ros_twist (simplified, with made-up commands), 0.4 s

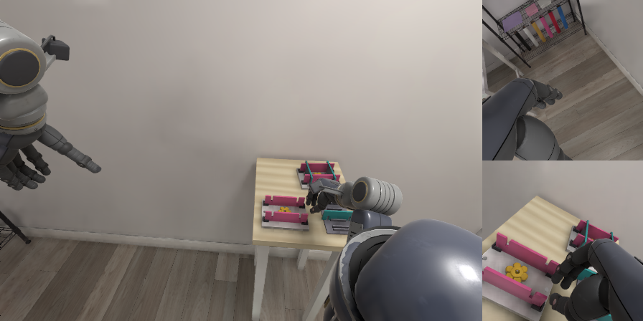R 348 -478 90, 21 13 -97, 78 -63 9, 11, tips 15 34 124, 24 60 125, 7 60 125, -10 40 60, -21 39 55. L 550 32 336, 3 -29 -96, -64 -74 20, 96, tips 15 12 123, 21 -106 124, 4 -106 125, -13 -107 122, -28 -104 102. Base. Camera 104 -50 609, 65 -45 -62, -57 -82 0

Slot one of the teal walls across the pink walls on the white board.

right_twist: {linear: {x: -0.049, y: -0.093, z: 0.005}, angular: {x: -0.51, y: 0.45, z: 0.00}}
right_gripper: {position: 0.012}
right_thumb: {thumb_x: 0.000, thumb_y: 0.000, thumb_z: 0.000}
right_index: {index_x: 0.000, index_y: 0.000, index_z: 0.000}
right_middle: {middle_x: 0.000, middle_y: 0.000, middle_z: 0.000}
right_ring: {ring_x: 0.000, ring_y: 0.000, ring_z: 0.004}
right_little: {little_x: -0.001, little_y: 0.002, little_z: 0.006}
left_twist: {linear: {x: 0.000, y: 0.000, z: 0.000}, angular: {x: 0.00, y: 0.00, z: 0.00}}
left_gripper: {position: 0.096}
left_thumb: {thumb_x: 0.000, thumb_y: 0.000, thumb_z: 0.000}
left_index: {index_x: 0.000, index_y: 0.000, index_z: 0.000}
left_middle: {middle_x: 0.000, middle_y: 0.000, middle_z: 0.000}
left_ring: {ring_x: 0.000, ring_y: 0.000, ring_z: 0.000}
left_little: {little_x: 0.000, little_y: 0.000, little_z: 0.000}
cmd_vel: {linear: {x: 0.000, y: 0.000}, angular: {z: 0.000}}
